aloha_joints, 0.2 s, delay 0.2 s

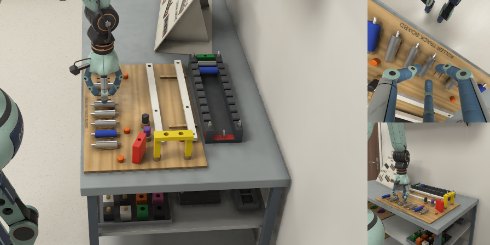R joints -16 24 134 -3 18 -73, 334 100 913, 0 0 -100, -4 100 0, 33, tips 0 -25 146, 21 12 146, -22 12 146. Torso joints 320. Base. Camera 340 -1303 1951, 13 77 -63, 99 -11 6
[-0.285, 0.421, 2.333, -0.060, 0.317, -1.266, 0.23, 0.000, -0.025, 0.146, 0.021, 0.012, 0.146, -0.022, 0.012, 0.146, 0.320, 0.000, 0.000, 0.000]

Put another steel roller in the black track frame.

[-0.285, 0.455, 2.329, -0.066, 0.290, -1.259, 0.26, 0.000, -0.027, 0.146, 0.023, 0.013, 0.146, -0.022, 0.013, 0.146, 0.320, 0.000, 0.000, 0.000]
